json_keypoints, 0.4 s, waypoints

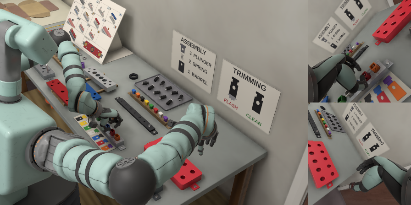R 452 -426 193, 0 0 -100, 99 17 0, 37, tips 13 14 105, 18 65 105, 3 64 106. L 416 -36 44, 9 -2 -100, -98 18 -9, 8, tips 15 -24 90, 16 -51 92, 5 -38 55. Base. Camera -229 -843 934, 59 55 -60, 69 -72 3
{"right": {"points": [451.9, -425.0, 312.8, 423.6, -430.5, 192.8, 480.3, -420.6, 192.8], "thumb": [12.9, 14.5, 104.8], "index": [18.2, 64.8, 105.3], "middle": [3.3, 64.3, 105.6]}, "left": {"points": [405.0, -33.8, 164.0, 402.2, -33.2, 43.2, 429.3, -38.2, 45.7], "thumb": [14.5, -24.0, 90.2], "index": [15.7, -50.9, 92.1], "middle": [5.5, -37.6, 54.6]}, "base": [0.0, 0.0, 0.000]}

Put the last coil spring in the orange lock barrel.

{"right": {"points": [451.7, -424.9, 312.9, 423.5, -430.4, 192.9, 480.2, -420.6, 192.9], "thumb": [13.0, 14.2, 104.8], "index": [18.1, 64.7, 106.0], "middle": [3.3, 64.4, 105.6]}, "left": {"points": [535.0, -82.2, 160.3, 532.5, -82.3, 39.6, 558.1, -86.7, 41.9], "thumb": [14.5, -26.2, 90.2], "index": [14.7, -52.6, 92.1], "middle": [5.5, -36.6, 62.1]}, "base": [0.1, 0.1, 0.000]}
